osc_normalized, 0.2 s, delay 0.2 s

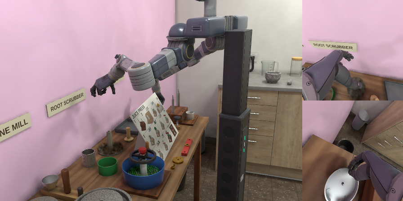R 566 -271 52, -3 37 -93, 7 -92 -38, 0, tips 15 40 124, 24 53 125, 5 53 125, -10 41 57, -21 40 52. L 489 317 337, 35 -36 -87, -72 -70 0, 86, tips 15 4 124, 24 -97 126, 6 -97 126, -10 -40 66, -21 -39 59. Base. Camera -522 1300 725, 56 -77 -30, -82 -57 -4

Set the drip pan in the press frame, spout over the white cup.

[0.058, -0.016, 0.092, 0.015, 0.005, 0.216, 1.00, 0.000, 0.000, 0.000, 0.000, 0.000, 0.000, 0.000, 0.000, 0.000, 0.000, 0.006, -0.006, 0.000, 0.000, 0.000, 0.000, 0.000, -0.003, 0.000, 0.000, 0.000, -0.78, 0.000, 0.000, 0.000, 0.000, 0.000, 0.000, 0.000, 0.000, 0.000, 0.000, 0.000, 0.000, 0.000, 0.000, 0.000, 0.000, 0.000, 0.000]
